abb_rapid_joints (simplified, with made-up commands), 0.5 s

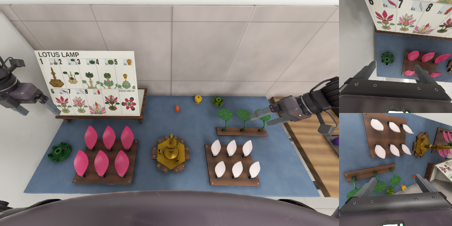R joints 59 94 -57 110 -73 29 109, 404 -358 193, 13 50 -85, -8 86 50, 110. L joints -13 122 3 101 -72 28 111, 416 472 232, 0 0 -100, 0 -100 0, 110. Torso joints 718. Base. Head 0 54. Camera 127 -1 627, 58 0 -81, 0 -100 0
T_ROB_R: MoveAbsJ [58.8,94.0,-57.1,109.6,-73.2,28.9,108.8], v10, fine, tool0;
T_ROB_R: g_MoveTo 110.0;
T_ROB_L: MoveAbsJ [-13.3,122.0,3.3,101.2,-71.6,28.1,110.6], v10, fine, tool0;
T_ROB_L: g_MoveTo 110.0;
Set_torso [718.0];
Set_base [0.0,0.0,0.0];
Set_head [0.0,54.2];

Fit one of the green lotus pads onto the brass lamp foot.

T_ROB_R: MoveAbsJ [84.6,80.1,-84.3,108.9,-73.6,26.0,103.5], v300, fine, tool0;
T_ROB_L: MoveAbsJ [-13.1,121.9,3.1,101.3,-71.5,28.0,110.6], v10, fine, tool0;
Set_head [0.1,54.2];
